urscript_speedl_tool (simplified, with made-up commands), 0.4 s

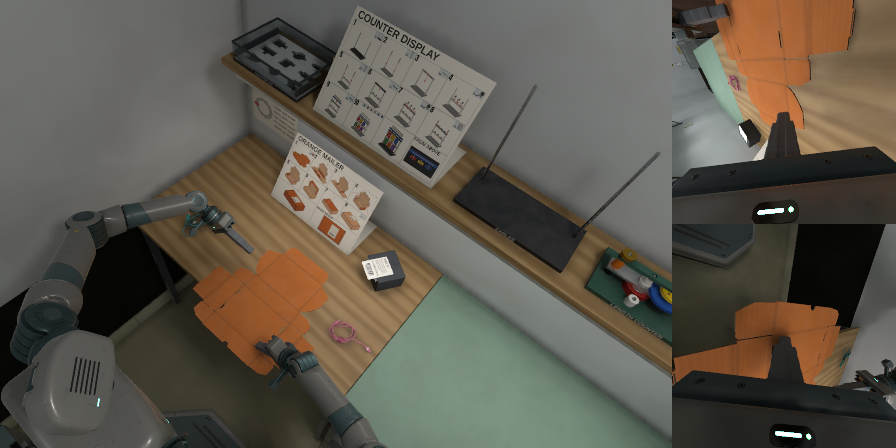R -93 1469 504, -55 71 45, -54 -71 45, 0. L -162 1413 842, 71 62 -32, -49 77 41, 0. Base. Camera 2308, 9 82 57, 99 -11 0

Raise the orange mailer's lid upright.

right: speedl(in_tool([-0.001, -0.011, 0.009, 0.00, 0.00, 0.00]), a=5)
right: rq_move(255)
left: speedl(in_tool([-0.161, 0.028, 0.064, 0.00, 0.00, 0.00]), a=5)
left: rq_move(255)
set_base([0.000, 0.000, 0.000])
